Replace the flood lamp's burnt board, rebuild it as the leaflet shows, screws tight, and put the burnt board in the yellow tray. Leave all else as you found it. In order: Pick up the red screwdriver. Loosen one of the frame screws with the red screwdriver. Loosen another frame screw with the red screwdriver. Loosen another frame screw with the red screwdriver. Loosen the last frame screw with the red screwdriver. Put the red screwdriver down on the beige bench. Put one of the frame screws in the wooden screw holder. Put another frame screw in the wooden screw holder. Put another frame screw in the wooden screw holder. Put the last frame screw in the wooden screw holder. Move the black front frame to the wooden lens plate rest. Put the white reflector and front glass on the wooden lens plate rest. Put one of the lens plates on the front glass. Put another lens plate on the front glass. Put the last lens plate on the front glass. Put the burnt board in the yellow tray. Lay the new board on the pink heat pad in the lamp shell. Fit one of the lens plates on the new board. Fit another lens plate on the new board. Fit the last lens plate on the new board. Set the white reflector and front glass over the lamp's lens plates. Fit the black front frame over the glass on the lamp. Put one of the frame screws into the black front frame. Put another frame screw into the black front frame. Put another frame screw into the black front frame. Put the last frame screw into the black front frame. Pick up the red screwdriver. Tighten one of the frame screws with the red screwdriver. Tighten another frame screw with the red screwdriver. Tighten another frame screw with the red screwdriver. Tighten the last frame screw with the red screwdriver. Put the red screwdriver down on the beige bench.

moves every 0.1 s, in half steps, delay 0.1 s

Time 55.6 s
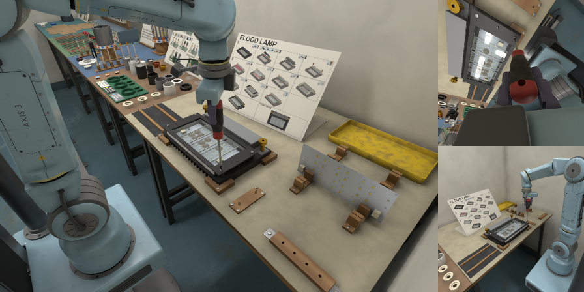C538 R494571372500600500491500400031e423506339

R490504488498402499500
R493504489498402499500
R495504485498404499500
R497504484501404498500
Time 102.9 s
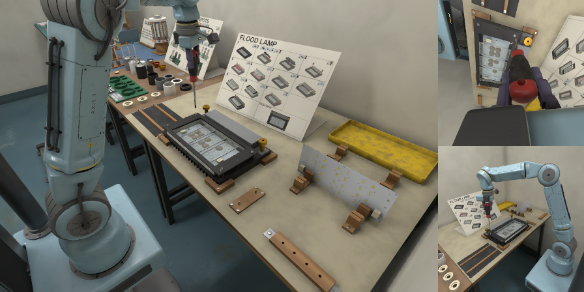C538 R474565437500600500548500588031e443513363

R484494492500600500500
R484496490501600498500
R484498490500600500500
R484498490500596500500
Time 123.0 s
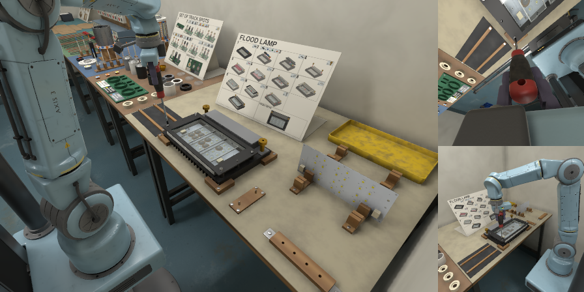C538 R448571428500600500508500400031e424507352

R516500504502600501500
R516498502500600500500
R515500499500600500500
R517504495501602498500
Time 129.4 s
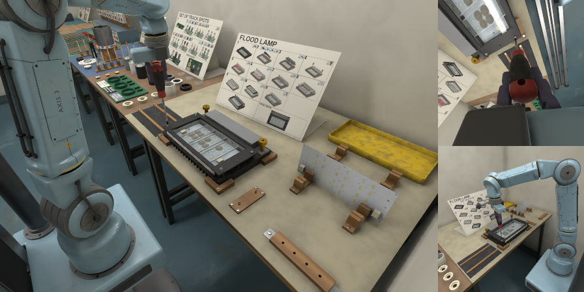C538 R454571428500600500404500470031e425507354

R487506506500422500500
R485504505500402500500
R483504505500396500500
R483504500500396500500
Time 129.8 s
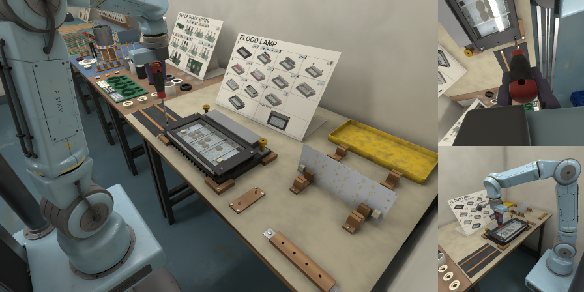C538 R452572429500600500424500435031e425507354

R484504496500396500500
R485504494500398500500
R486504491498400499500
R489504490500402500500
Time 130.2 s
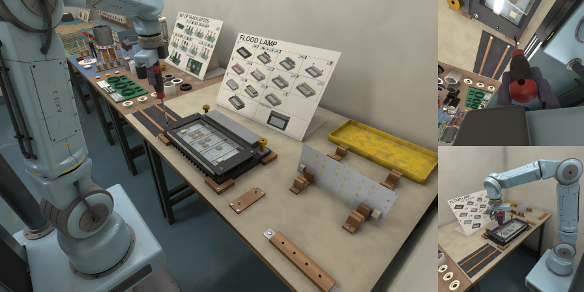C538 R448572428500600500491500400031e424507352

R492504486500400500500
R492504486499398497500
R495504485501402498500
R501504485500404500500
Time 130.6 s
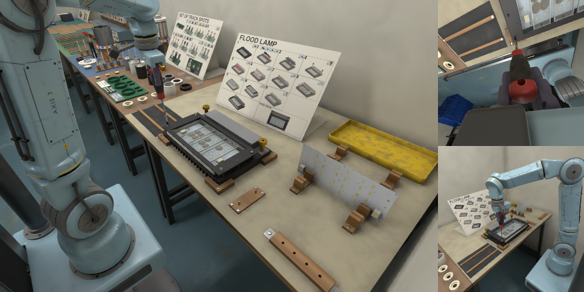C538 R446572426500600500560500420031e422507350

R504504484500402500500
R505504487501404498500
R507504486501404498500
R509504488501404498500
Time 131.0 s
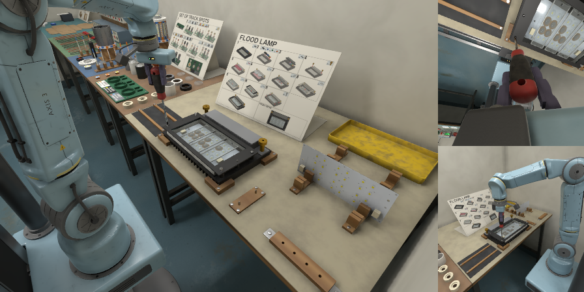C538 R447572422499600500598501479031e421506347

R512504490501404498500
R514504492501406498500
R515504495501406498500
R516504497503404499500
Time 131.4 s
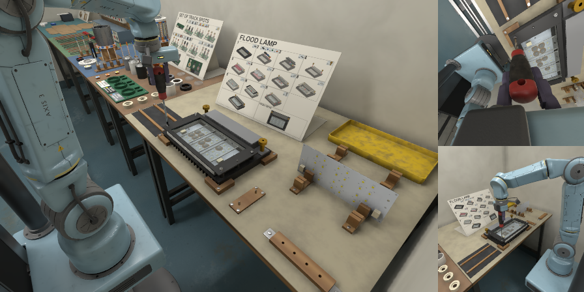C538 R449572420500600499588501548031e421506346

R517504500502404501500
R516504504502404501500
R515504506501404498500
R514504509503402499500
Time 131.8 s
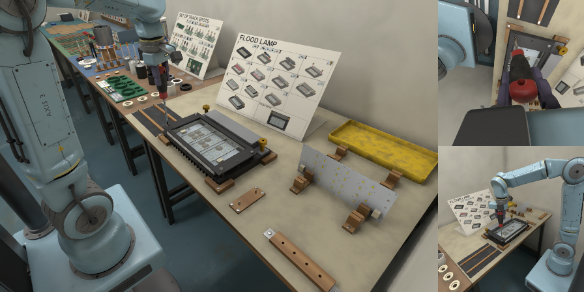C538 R452572420500600500536501593031e422506347

R514504509502404501500
R508504507500434500500
hold
R500504500500494500500
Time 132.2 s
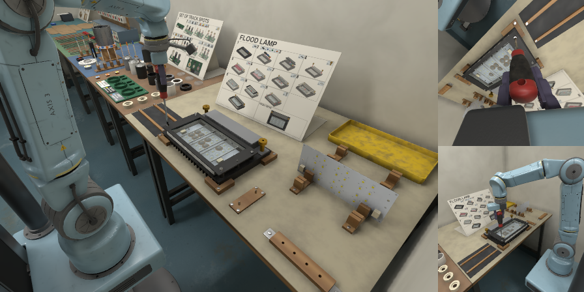C538 R455572421500600500473500596031e423506348

hold
R500504500500500500500
R497500497500532500500
R492494493500572500500
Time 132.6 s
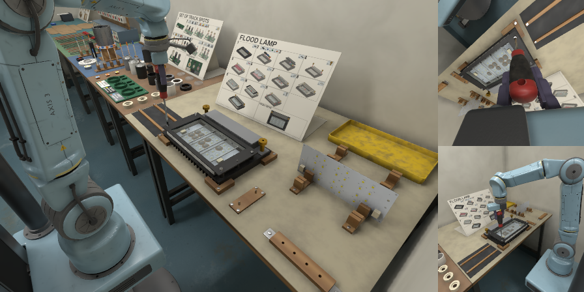C538 R455572421500600500475500597031e423506348

R486492491501590498500
R485494494501594498500
R484498496500594500500
R485500499500594500500
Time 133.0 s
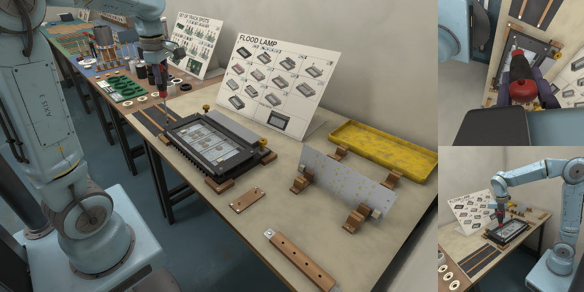C538 R452571420500600500541500591031e421506346

R485498501500592500500
R483500505500592500500
R485500507500594500500
R486500508500594500500
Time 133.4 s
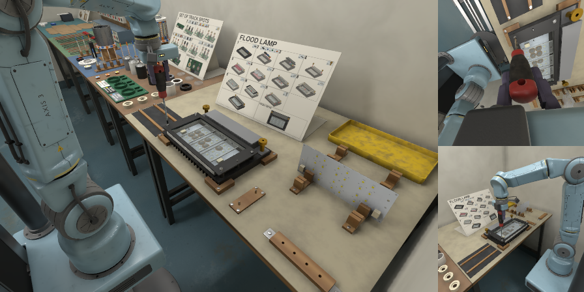C538 R449571420500600500590500543031e420506346

R490500511500594500500
R491500514500592500500
R494500515500592500500
R497500514500594500500
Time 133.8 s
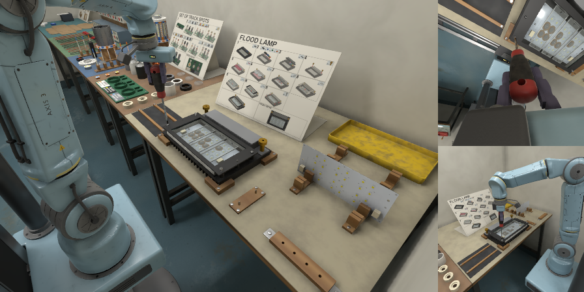C538 R446571423500600500596500473031e421506347

R499500515500592500500
R503500516500594500500
R505500517500598500500
R507500515500598500500
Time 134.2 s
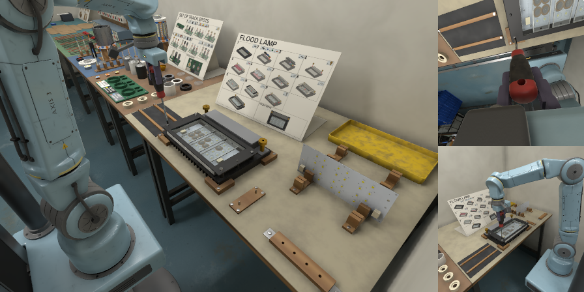C538 R447570426500600500554500416031e422506349

R510500512500596500500
R513500511500596500500
R514500507500598500500
R515500506501600498500
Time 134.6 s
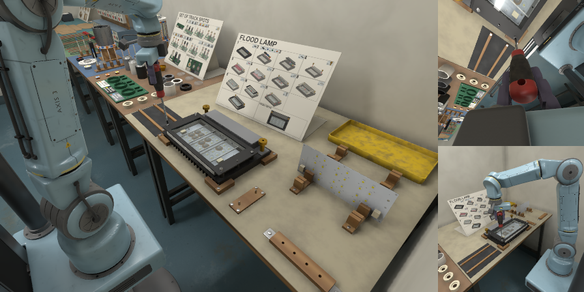C538 R449571429500600500484500401031e424507352

R516498502501602498500
R515498499502600501500
R517502495502600501500
R515508493500600500500
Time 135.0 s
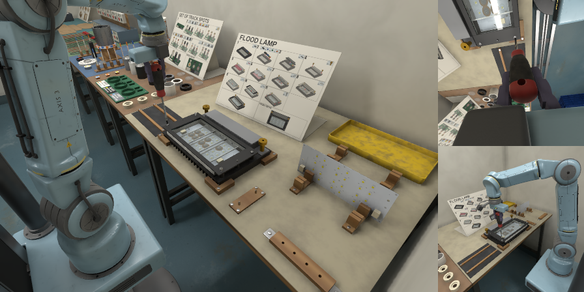C538 R452570429500600500419500441031e425507354

R511512493500576500500
R500506500500498500500
R490504505500430500500
R485504505500400500500
